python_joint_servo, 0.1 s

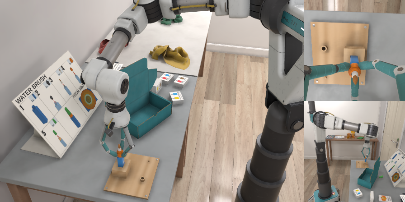R joints 80 37 -102 87 -98 71 -72, 525 -125 104, 0 0 -100, 56 -83 0, 17, tips 0 -14 198, 13 7 199, -13 9 199. Torso joints 469. Base. Camera 601 629 893, -20 -78 -60, -97 25 0
arm.servo_j([1.400, 0.640, -1.786, 1.512, -1.706, 1.247, -1.258])
arm.gripper.move(0.017)
arm.move_thumb(0.000, -0.014, 0.198)
arm.move_index(0.013, 0.007, 0.199)
arm.move_middle(-0.013, 0.009, 0.199)
torso.move(0.469)
base.move(0.000, 0.000, 0.000)

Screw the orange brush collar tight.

arm.servo_j([1.394, 0.644, -1.778, 1.508, -1.708, 1.251, -1.109])
arm.gripper.move(0.002)
arm.move_thumb(0.000, 0.004, 0.191)
arm.move_index(-0.013, -0.007, 0.187)
arm.move_middle(0.011, -0.007, 0.188)
